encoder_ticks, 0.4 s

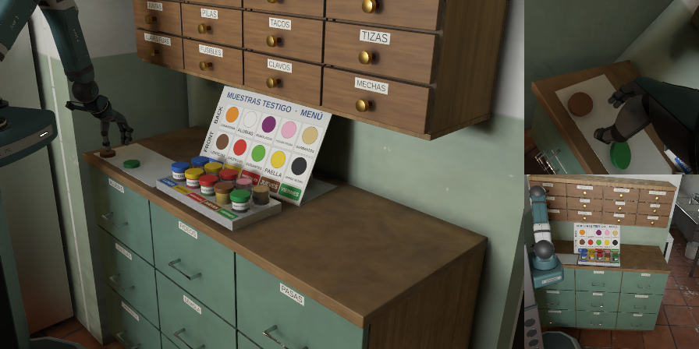R joints -77 35 132 -24 0, 147 449 901, 0 0 -100, 22 98 0, 57, tips 15 11 124, 21 83 125, 4 83 125. Torso joints 707. Base. Camera 1117 -1047 1500, -28 88 -38, 95 30 0
1170,2451,3545,1774,2044,57,15,11,124,21,83,125,4,83,125,707,0,0,2048

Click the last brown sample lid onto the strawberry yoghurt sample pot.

1098,2481,3515,1777,2050,58,15,11,124,21,83,125,4,83,125,707,0,0,2048
